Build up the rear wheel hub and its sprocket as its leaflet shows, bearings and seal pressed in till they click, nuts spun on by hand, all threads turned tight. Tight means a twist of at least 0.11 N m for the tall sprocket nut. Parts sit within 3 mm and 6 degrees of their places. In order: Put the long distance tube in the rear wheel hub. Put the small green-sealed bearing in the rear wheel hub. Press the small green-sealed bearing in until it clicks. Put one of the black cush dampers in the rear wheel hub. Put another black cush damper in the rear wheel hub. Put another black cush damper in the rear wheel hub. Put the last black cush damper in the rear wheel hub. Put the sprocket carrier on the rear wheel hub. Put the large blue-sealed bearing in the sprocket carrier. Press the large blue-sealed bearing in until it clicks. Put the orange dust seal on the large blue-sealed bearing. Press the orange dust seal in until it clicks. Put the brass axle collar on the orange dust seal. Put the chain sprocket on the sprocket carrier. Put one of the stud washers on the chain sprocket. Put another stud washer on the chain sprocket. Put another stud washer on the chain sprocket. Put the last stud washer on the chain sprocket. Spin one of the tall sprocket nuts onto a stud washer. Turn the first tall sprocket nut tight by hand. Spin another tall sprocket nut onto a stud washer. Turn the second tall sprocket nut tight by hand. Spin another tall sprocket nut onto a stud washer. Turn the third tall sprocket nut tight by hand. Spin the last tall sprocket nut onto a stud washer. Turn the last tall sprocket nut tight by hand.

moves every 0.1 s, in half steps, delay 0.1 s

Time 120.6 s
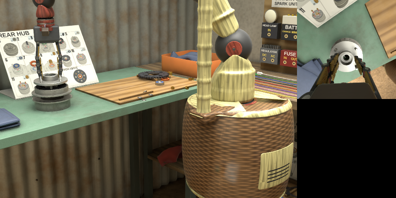C516 R399585638500600501597500523056e497479621

R503496500500504500500
R503496500500496500500
R503496500
R503498500500500500500
R503504500
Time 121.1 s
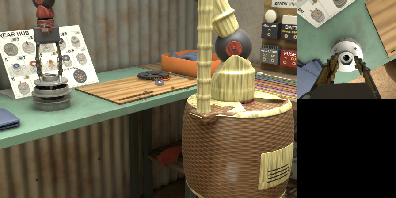C516 R399586638500600500598500522056e496479622

R504506498
R504506498
R503502500
R503500500
R503498500
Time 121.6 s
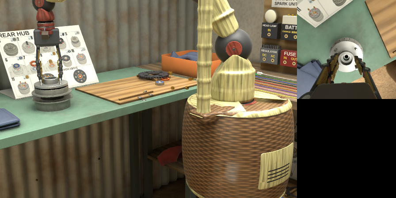C516 R399589638500600500598500521056e496480622

hold
hold
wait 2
R506498499500500500512
hold
hold
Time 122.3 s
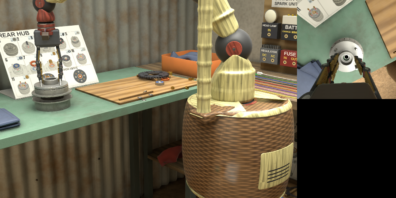C516 R399589638500600500598500521056e496480622

hold
hold
hold
hold
hold
hold
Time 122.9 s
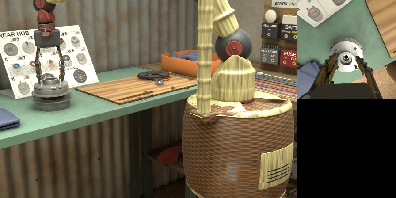C516 R399589638500600500598500521068e496480622

hold
R503472500
R507450504500500500489
R532444521
R562460541
